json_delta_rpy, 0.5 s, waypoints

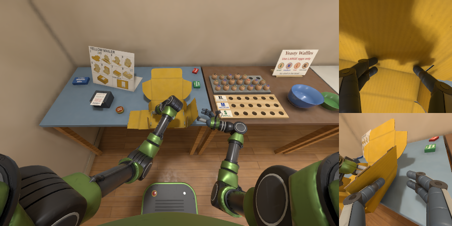R 563 -201 912, 80 55 -26, 49 -83 -25, 47, tips 0 -32 146, 12 32 147, -12 32 147. L 619 46 842, 45 2 -89, -16 99 -5, 76, tips 0 47 146, 12 -46 147, -12 -46 147. Base. Camera 101 -2 1575, 57 0 -82, 0 -100 0

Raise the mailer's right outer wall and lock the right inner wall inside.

{"right": {"position": {"x": 3.0, "y": 19.5, "z": 0.6}, "rotation": {"roll": 9.4, "pitch": 13.9, "yaw": -0.1}, "grip": 0.38, "thumb": {"thumb_x": 0.0, "thumb_y": -0.5, "thumb_z": 0.1}, "index": {"index_x": 0.0, "index_y": -0.1, "index_z": 0.4}, "middle": {"middle_x": 0.0, "middle_y": 0.5, "middle_z": 0.3}}, "left": {"position": {"x": -1.3, "y": 1.5, "z": -14.8}, "rotation": {"roll": -0.6, "pitch": 0.8, "yaw": 0.1}, "grip": 0.60, "thumb": {"thumb_x": 0.0, "thumb_y": -0.8, "thumb_z": 0.7}, "index": {"index_x": 0.0, "index_y": -1.3, "index_z": 1.3}, "middle": {"middle_x": 0.0, "middle_y": -0.4, "middle_z": 0.2}}, "base": {"forward": 0.1, "left": 0.1, "turn_left": 0.0}}
